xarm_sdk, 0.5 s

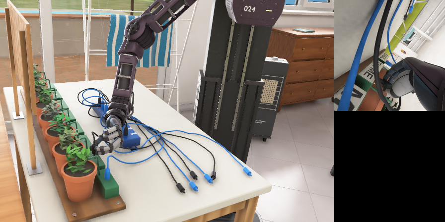R 444 -458 71, 75 -63 -19, 65 76 -1, 8, tips 13 29 104, 20 50 105, 5 50 105, -9 36 47, -18 35 42. Base. Camera 1209 -298 536, -92 3 -40, -1 100 9
arm.set_servo_cartesian([444.1, -458.0, 70.9, -178.0, 79.3, 141.8])
arm.set_gripper_position(87)
arm.move_thumb(12.8, 29.0, 103.9)
arm.move_index(20.1, 50.0, 105.1)
arm.move_middle(5.2, 49.8, 104.6)
arm.move_ring(-8.9, 36.2, 47.0)
arm.move_little(-18.3, 35.1, 42.4)
base.move(0.0, 0.0, 0.0)

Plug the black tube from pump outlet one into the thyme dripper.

arm.set_servo_cartesian([446.1, -456.0, 65.3, -178.0, 79.2, 141.8])
arm.set_gripper_position(0)
arm.move_thumb(13.8, 48.8, 96.0)
arm.move_index(18.8, 42.0, 102.1)
arm.move_middle(4.6, 39.7, 99.5)
arm.move_ring(-9.1, 36.4, 46.9)
arm.move_little(-18.0, 35.1, 42.3)
base.move(0.1, 0.0, 0.0)
